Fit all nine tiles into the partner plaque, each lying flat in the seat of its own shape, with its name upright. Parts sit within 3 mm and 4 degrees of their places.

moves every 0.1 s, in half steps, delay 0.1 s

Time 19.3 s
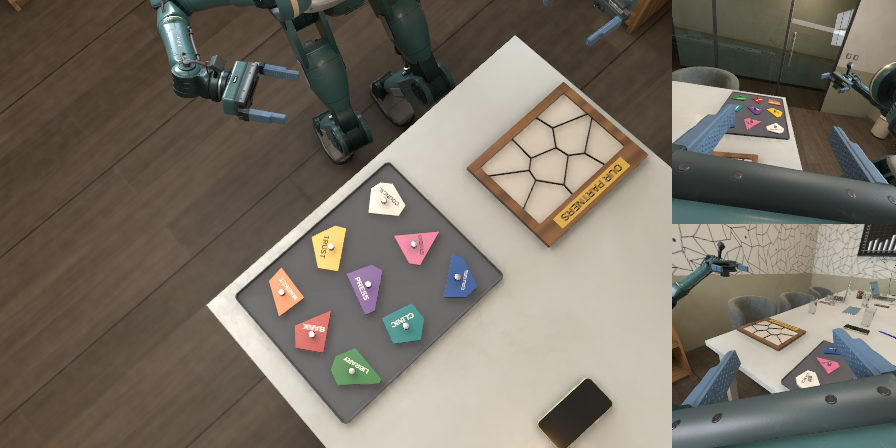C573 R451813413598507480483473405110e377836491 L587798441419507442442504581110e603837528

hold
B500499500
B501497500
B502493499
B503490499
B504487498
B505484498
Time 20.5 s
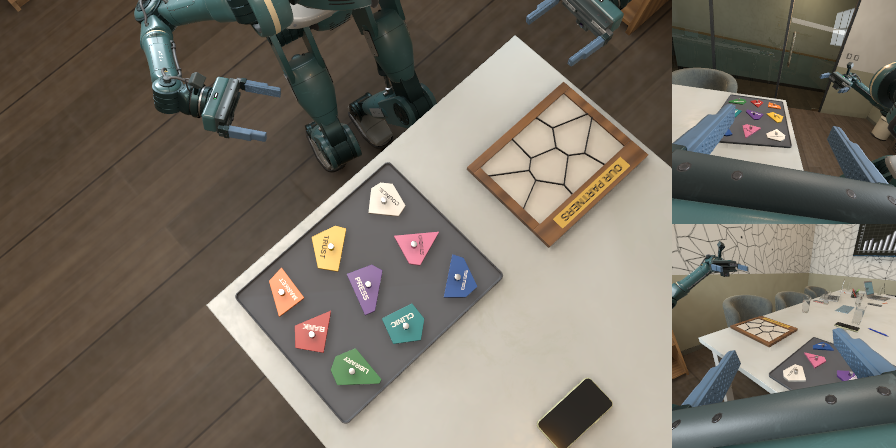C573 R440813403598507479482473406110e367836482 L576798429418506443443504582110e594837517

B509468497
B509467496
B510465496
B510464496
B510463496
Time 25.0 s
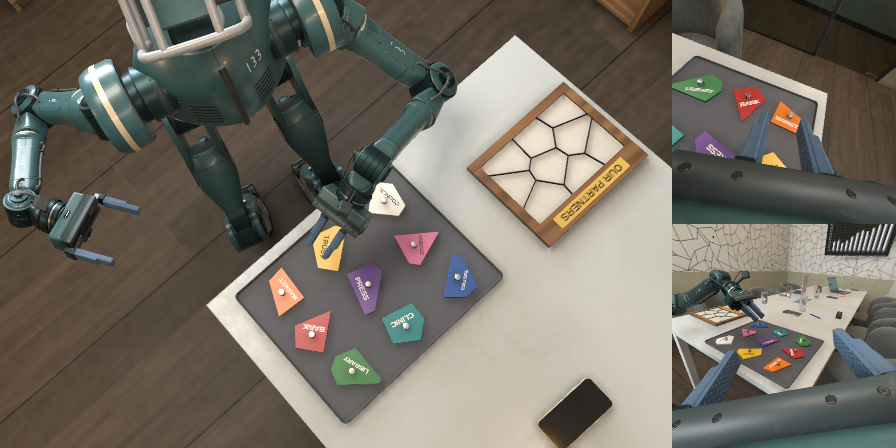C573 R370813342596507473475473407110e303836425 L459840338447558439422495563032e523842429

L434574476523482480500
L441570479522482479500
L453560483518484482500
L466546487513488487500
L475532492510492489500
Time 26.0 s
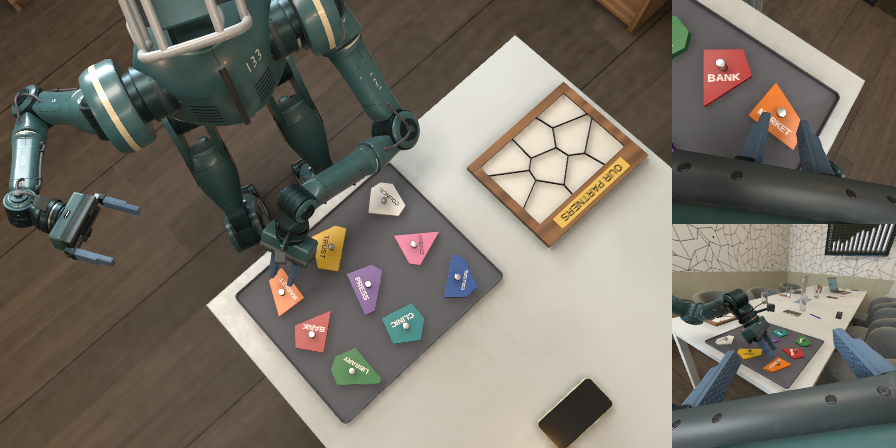C573 R370813342596507473475473407110e303836425 L439864330474582449411500545032e503846407

L463490475
L471510481
L488536492500500500490
L498538499
L500526500
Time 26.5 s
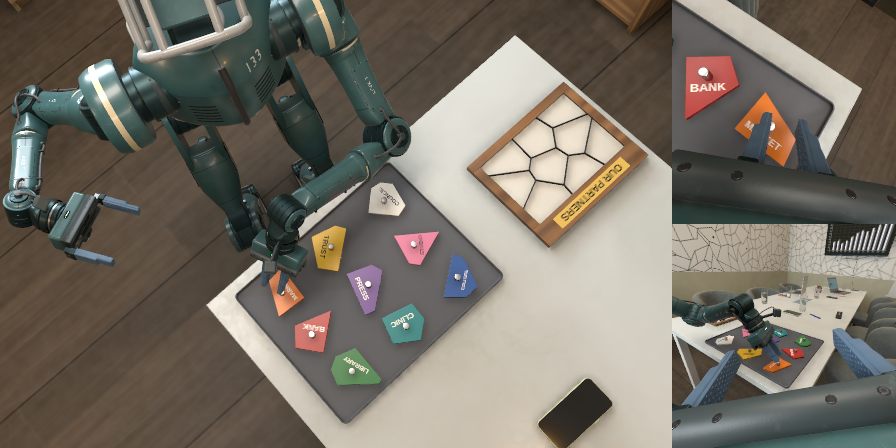C573 R370813342596507473475473407110e303836425 L434868326474582449411500545024e498846404

L500514500
hold
hold
L500500500500500500485
hold
hold
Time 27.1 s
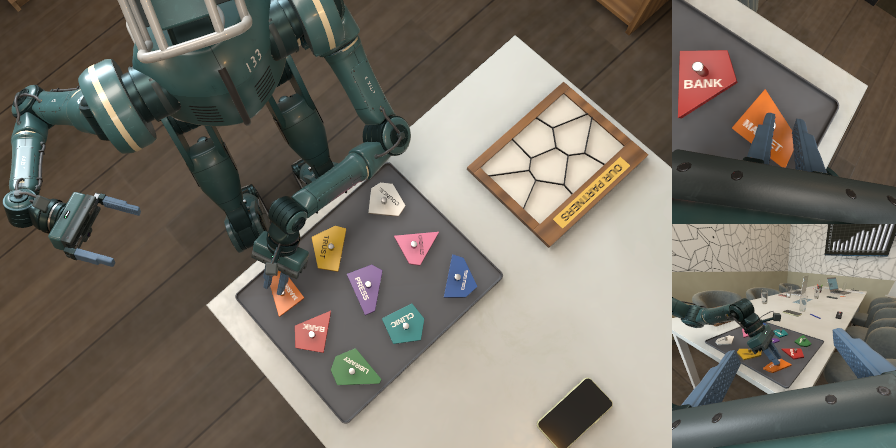C573 R370813342596507473475473407110e303836425 L434870326474582449411500545022e498847405

hold
L500498500
hold
hold
hold
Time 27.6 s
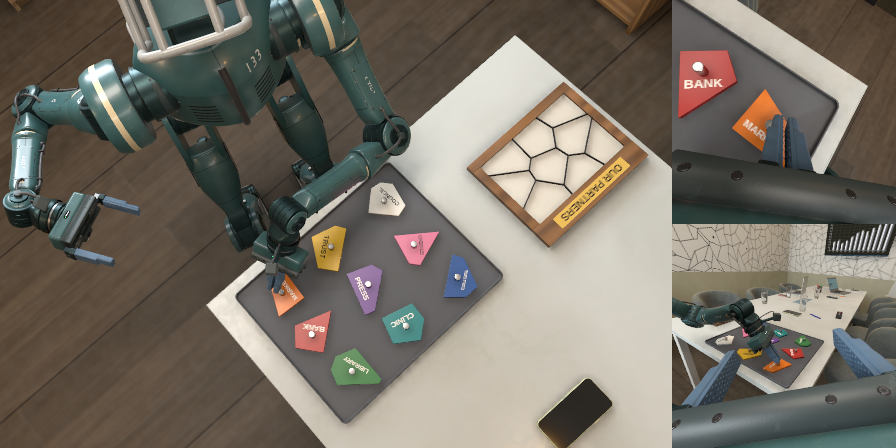C573 R370813342596507473475473407110e303836425 L434870326474582449411500545005e498847405

L500484500500500500527
L502468501
L504454506
L507452513
L512466520
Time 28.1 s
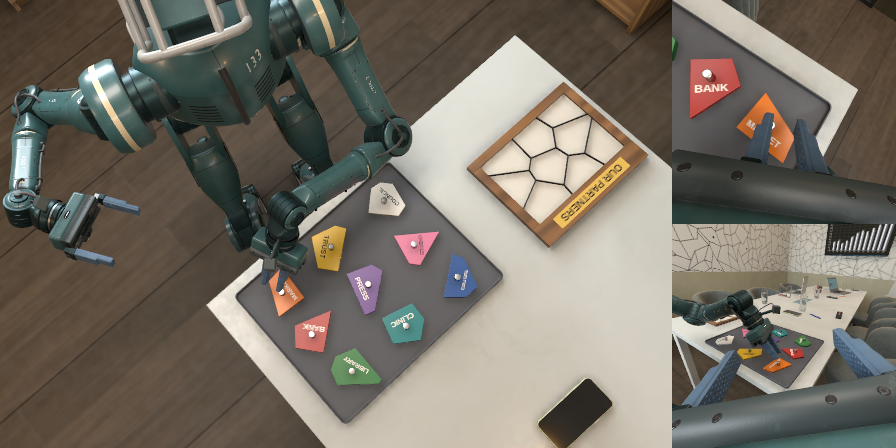C573 R370813342596507473475473407110e303836425 L434862327474582449411500546030e499845404

L512488524
L509500518
hold
hold
hold
L492512485
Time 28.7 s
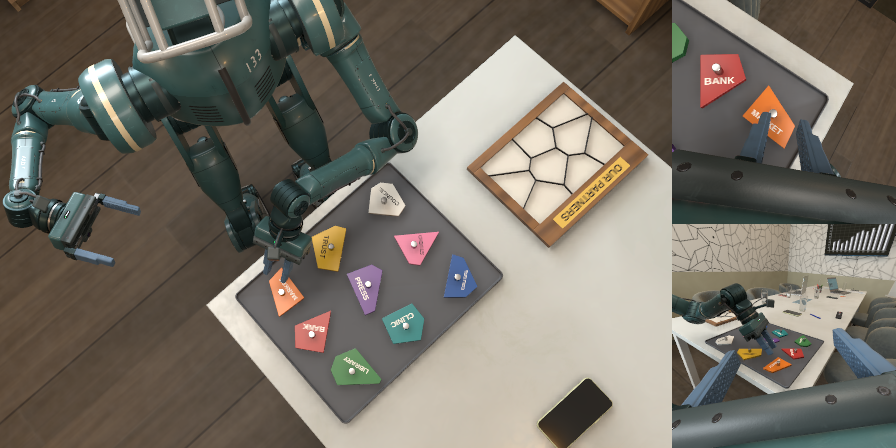C573 R370813342596507473475473407110e303836425 L436860331474582449411500545032e502845405

L485524472
L486538475
L491544487500500500490
L497534496
L500522500
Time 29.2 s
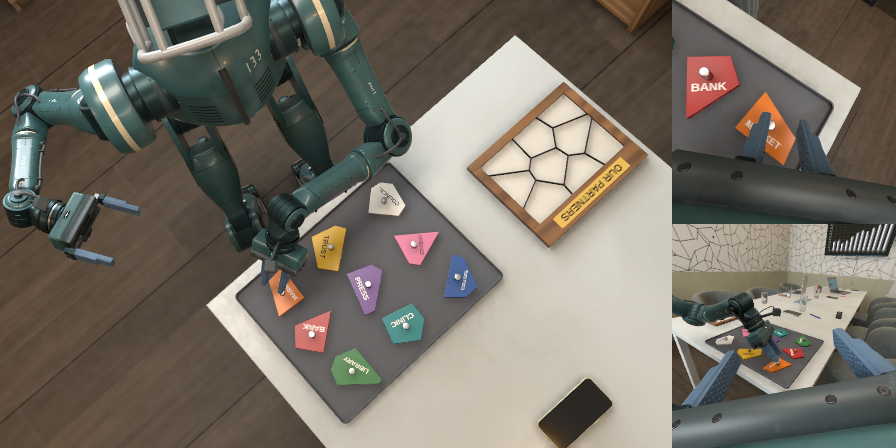C573 R370813342596507473475473407110e303836425 L434867326474582449411500545030e499846404

L500512500
hold
hold
L500500500500500500486
hold
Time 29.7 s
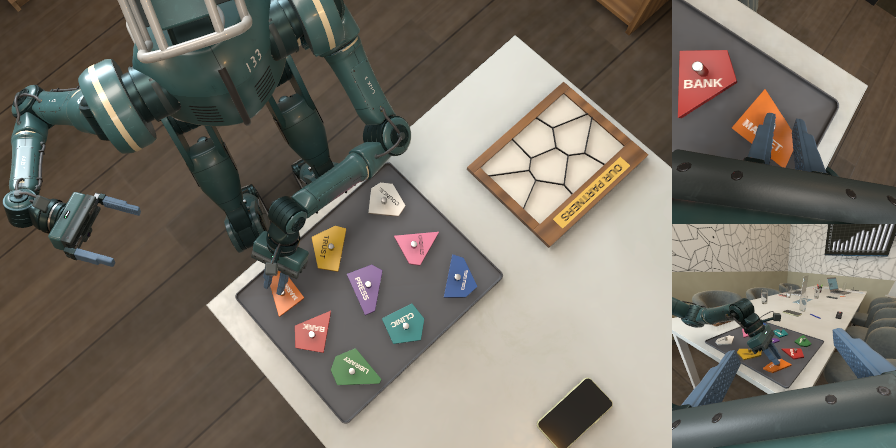C573 R370813342596507473475473407110e303836425 L434870326474582449411500545022e499847405

hold
hold
hold
hold
L500484500500500500527
L502466501
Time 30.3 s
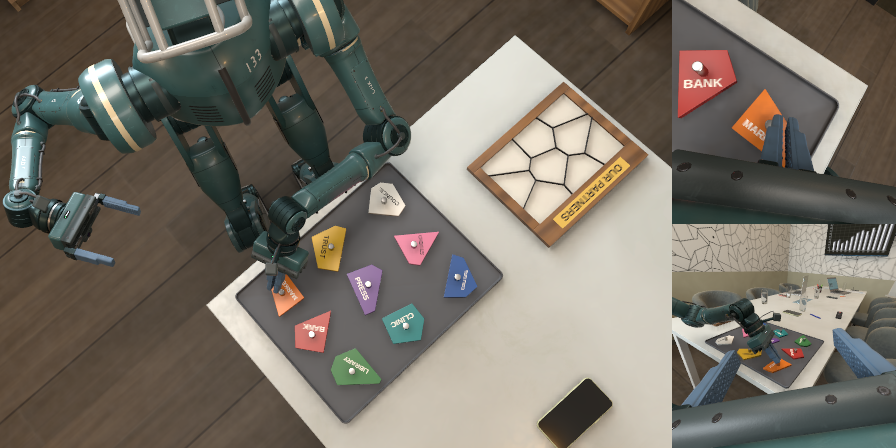C573 R370813342596507473475473407110e303836425 L434870326474582449411500545006e499847405

L504452506
L507450513e504490493
L512466520
L512488524
L510500516
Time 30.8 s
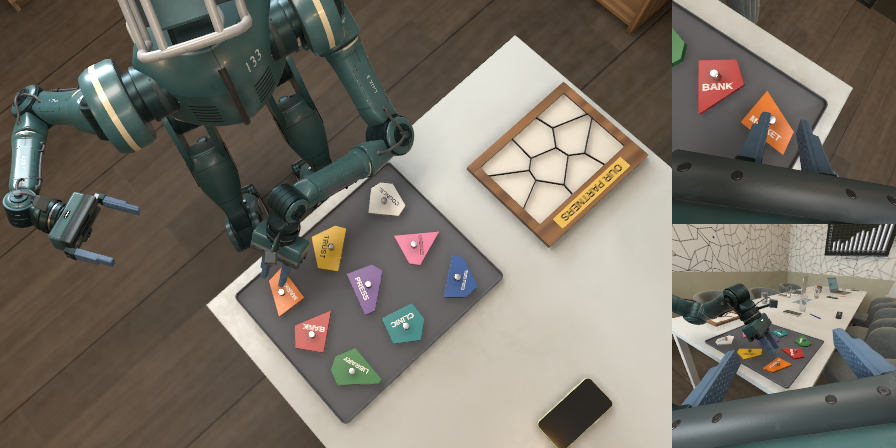C573 R370813342596507473475473407110e303836425 L436860330474582449411500546032e500845404

hold
hold
hold
L491512487
L485526472
L486538475
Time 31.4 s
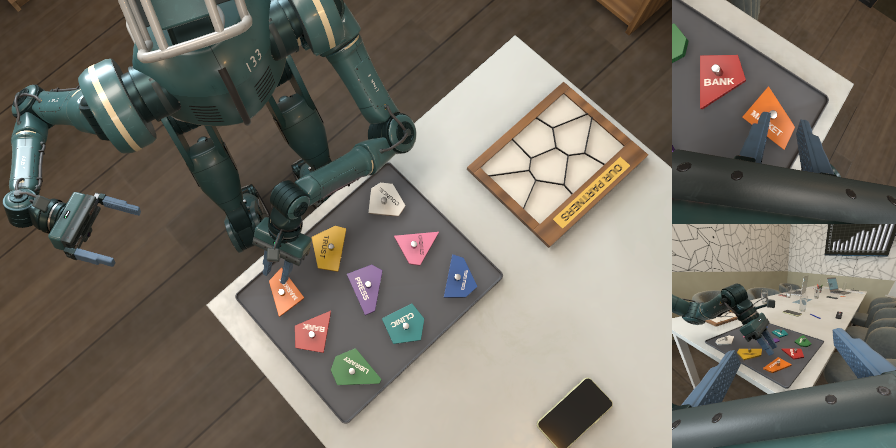C573 R370813342596507473475473407110e303836425 L436861330474582449411500546032e501845405

L491544487500500500490
L497536496
L500522500
L500512500
hold
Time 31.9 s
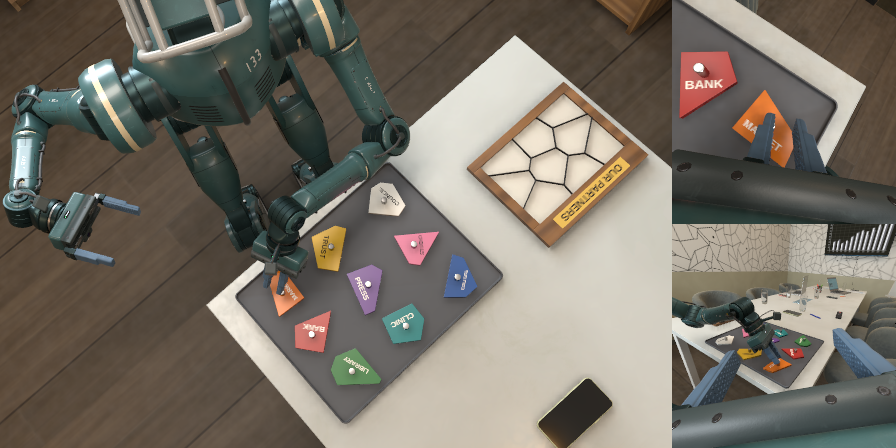C573 R370813342596507473475473407110e303836425 L434870326474582449411500545022e498847405

hold
L500498500500500500485
hold
hold
L500500500
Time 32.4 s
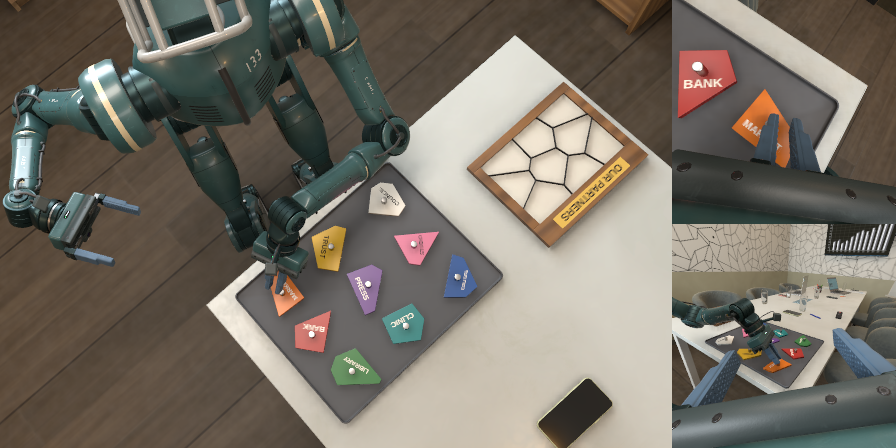C573 R370813342596507473475473407110e303836425 L434870326474582449411500545010e498848405

hold
hold
L500484500500500500527
L502468501
L504454506
L507450513
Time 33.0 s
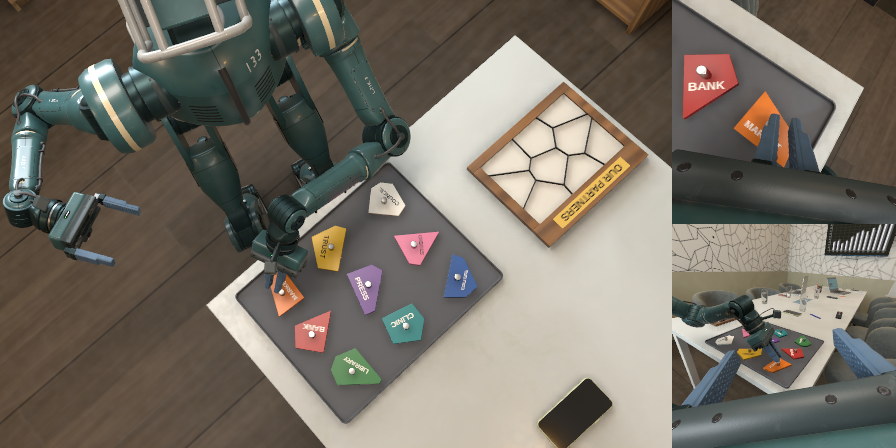C573 R370813342596507473475473407110e303836425 L434867326474582449411500545017e498846404

L512466520
L512488524
L510498516
L504500504
hold
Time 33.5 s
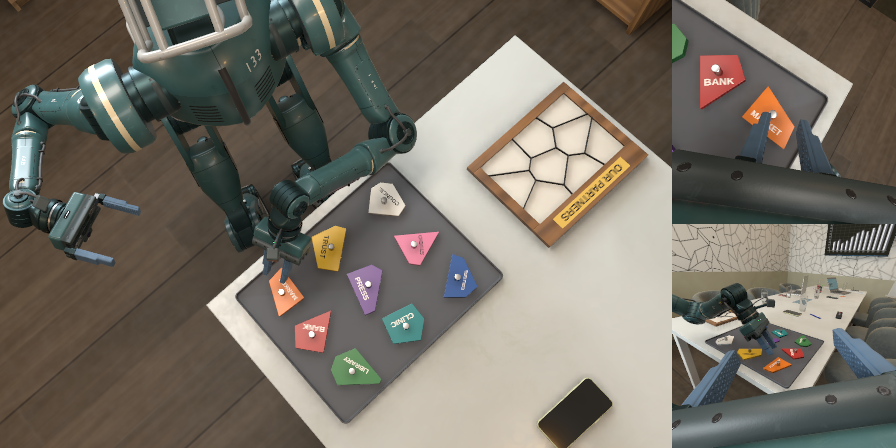C573 R370813342596507473475473407110e303836425 L436860331474582449411500545031e502845405

hold
L501510480
L502522465
L503542468
L503556481
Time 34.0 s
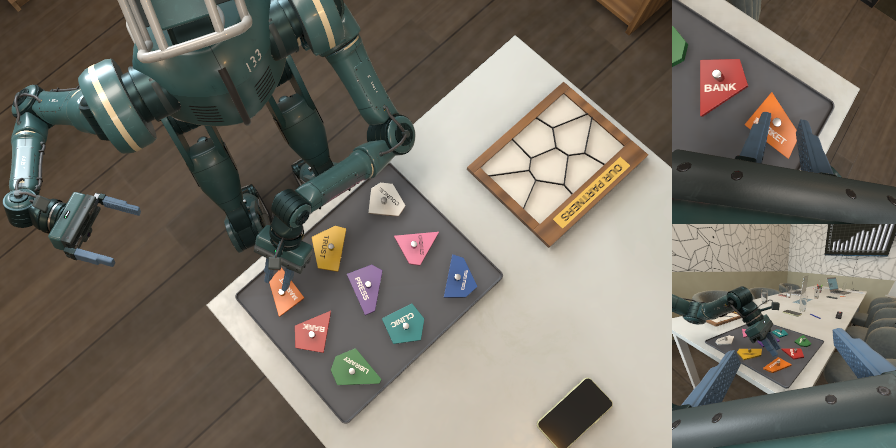C573 R370814342596507473475473407110e303836425 L437863326474582449411500546031e501844404

L502556492
L501546498500500500491
L500534500
L500524500
hold
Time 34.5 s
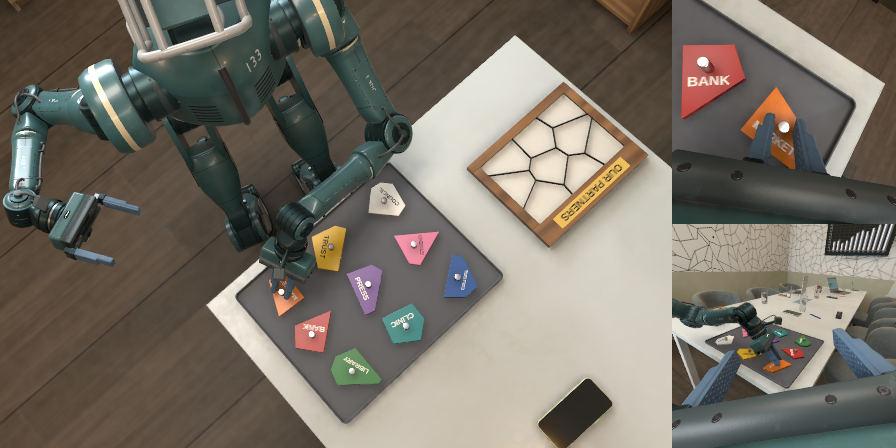C573 R370813342596507473475473407110e303836425 L437875324474582449411500545022e499848407

hold
hold
L500500500500500500485
hold
hold
hold
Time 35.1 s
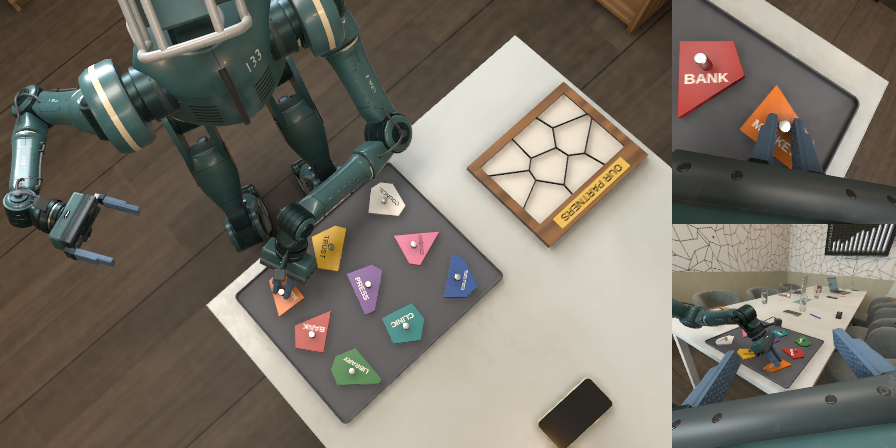C573 R370813342596507473475473407110e303836425 L437876324474582449411500545014e499849407

hold
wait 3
L500480500
L506460501500498500500
L525446504500494500500
L549446509500488500500
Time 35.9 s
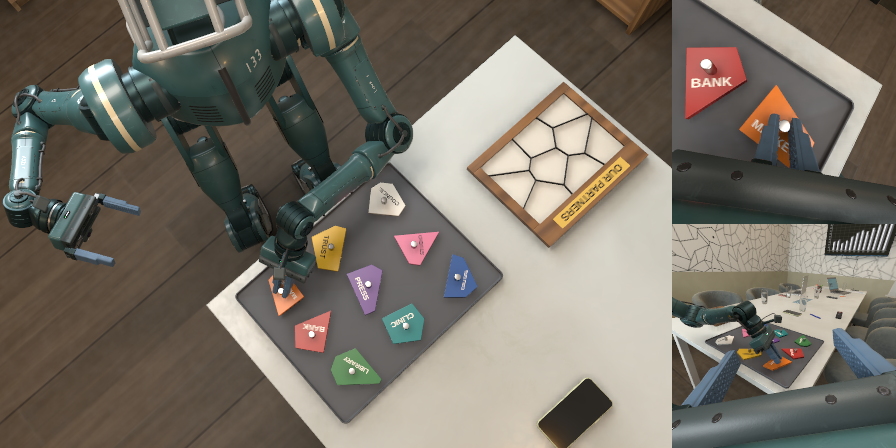C573 R370813342596507473475473407110e303836425 L437872325474582449411500545013e500847406

L577456512499482502500
L598472518500478500500
L610486522500476500500e551500550
L609494524500474500500
L609498528500472500500
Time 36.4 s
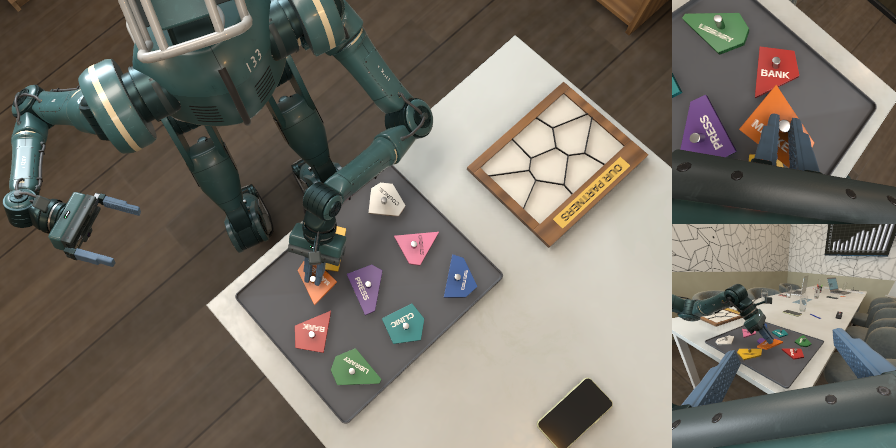C573 R370814342596507473475473407110e303836425 L459862329483582445404500529013e512845414

L608500530500474500500
L609500533500474500500
L607500536501474498500
L605500540501472498500
L605502541500472500500
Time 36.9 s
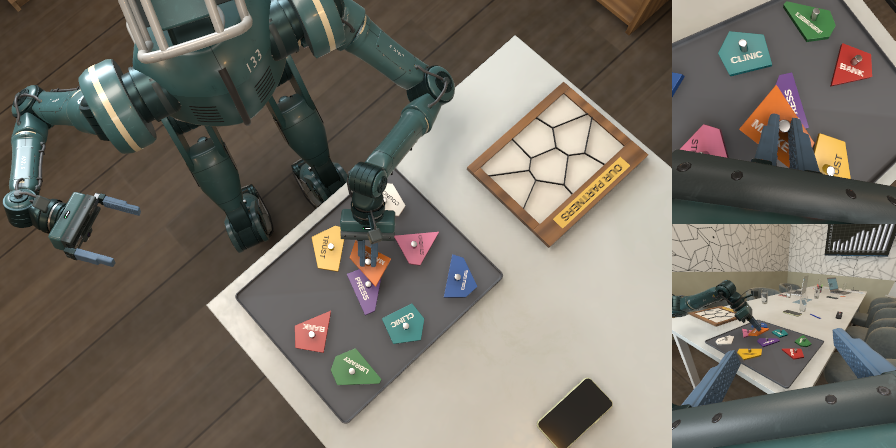C573 R370813342596507473475473407110e303836425 L489862338498582442400500504013e524842432

L604502543500474500500
L604500548500474500500
L602500551500472500500
L601500553500472500500
L598500554500472500500
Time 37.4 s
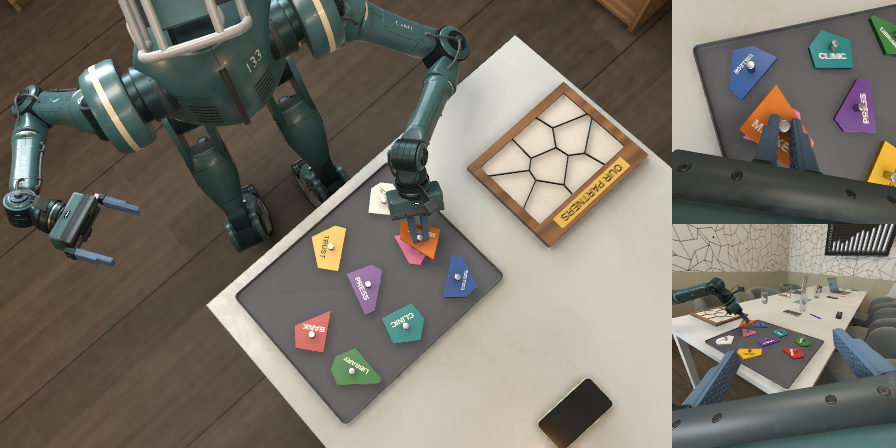C573 R370813342596507473475473407110e303836425 L518862351513582444402500478013e532836452

L600500559501472498500
L596500562503474499500
L596500564500472500500
L592500566500472500500
L592500571500472500500
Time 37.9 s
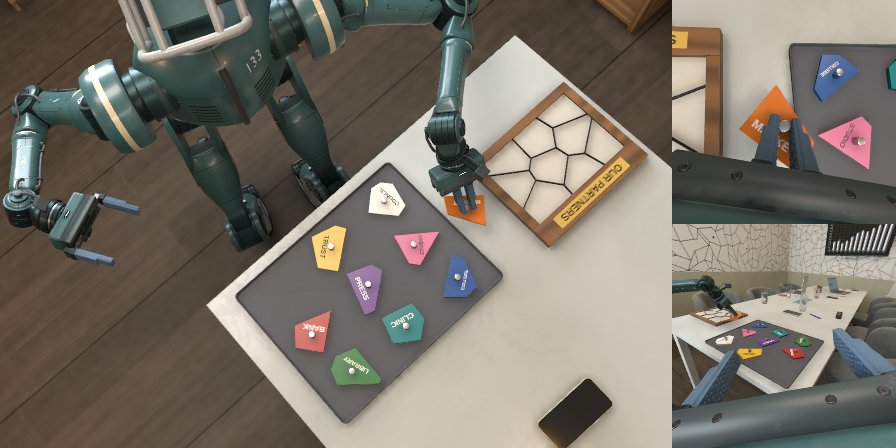C573 R370813342596507473475473407110e303836425 L544862368526582449411500453013e536823470

L590500574500472500500
L586500574501474498500
L585498576501474498500
L584498578500472500500
L580500581502474501500
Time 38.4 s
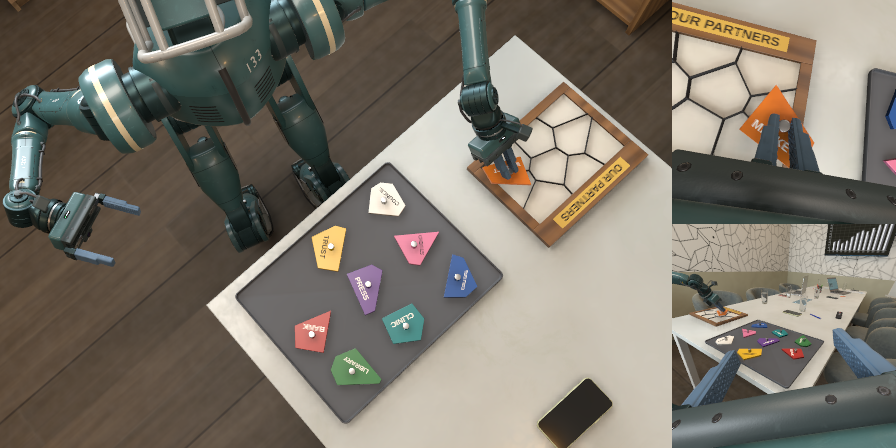C573 R370813342596507473475473407110e303836425 L568862388539582457426500432013e537799484

L578500584502474501500
L575500587500474500500
L574498589501474498500
L573498591501474498500
L570500589500474500500
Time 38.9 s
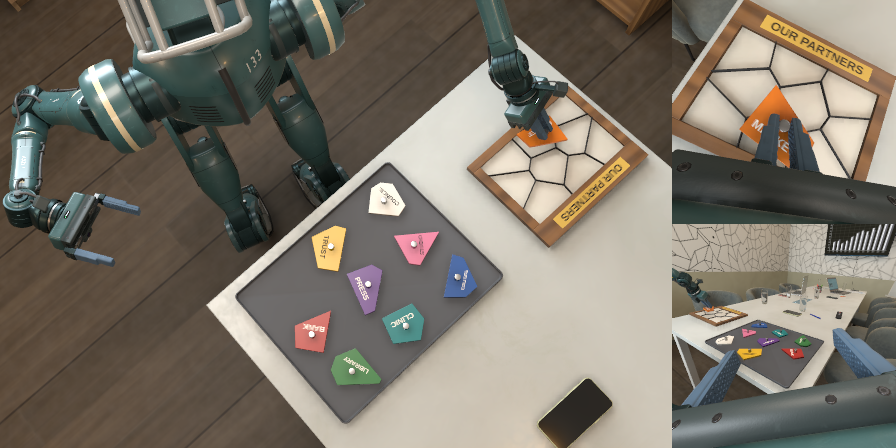C573 R370813342596507473475473407110e303836425 L589862411548582468445500416013e534777485

L556504575500478500500
L544510560503482499500
L523518534
L505526512500498500500
L500518500
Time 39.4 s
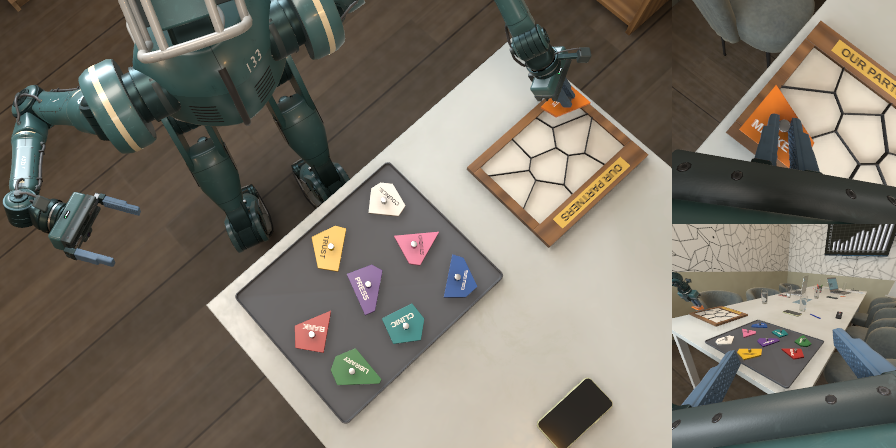C573 R370813342596507473475473407110e303836425 L603864429553582478461500408013e533774486

hold
hold
hold
L500510496
L502520492
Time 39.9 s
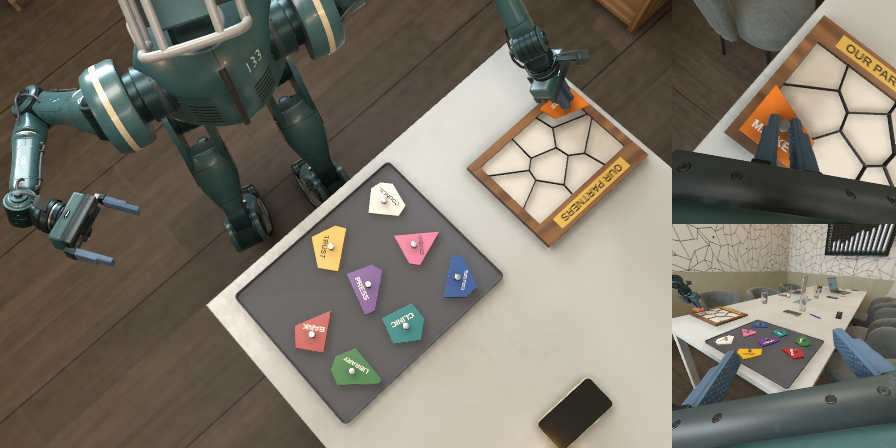C573 R370813342596507473475473407110e303836425 L603867429553582478461500408013e533776486

L501524494
L499522497
L498520499
L500516500
L500514500
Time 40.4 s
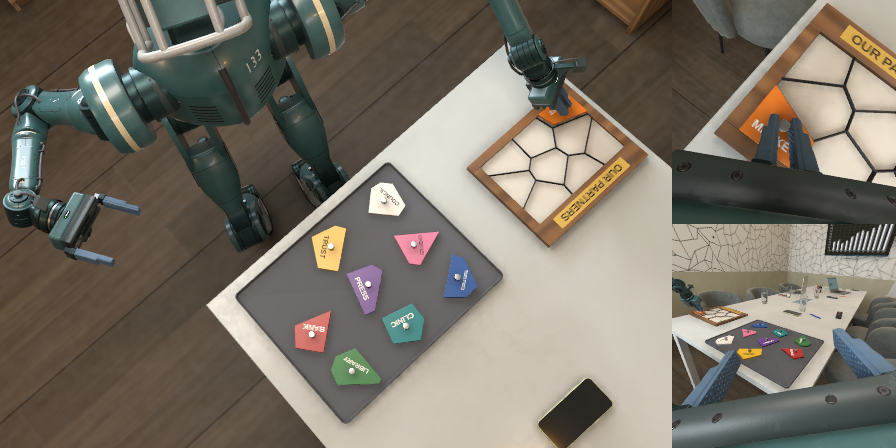C573 R370813342596507473475473407110e303836425 L603873428553582478461500408013e535782486

L500510500
hold
hold
L500500500500500500510
L500500500500500500509
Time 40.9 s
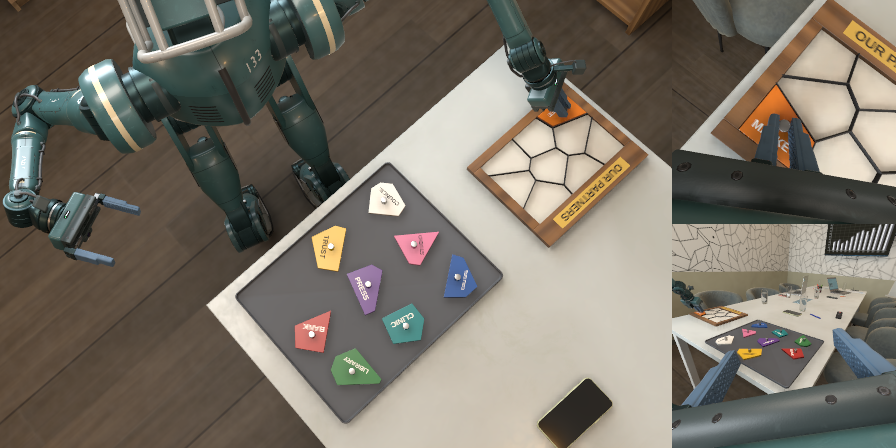C573 R370813342596507473475473407110e303836425 L603874428553582478461500408014e535783486

hold
hold
L500498500500500500510
L500482500
L497464496
L486450479500502500500
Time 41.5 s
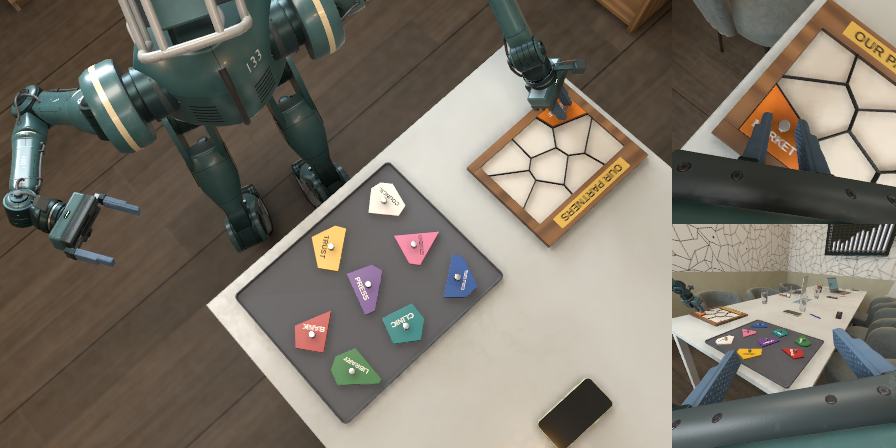C573 R370813342596507473475473407110e303836425 L603873428553582478461500408032e535782486

L469452460500504500500
L451464437500506500500
L439478422501508503500
L430492418501508503500
L426500420500508500500
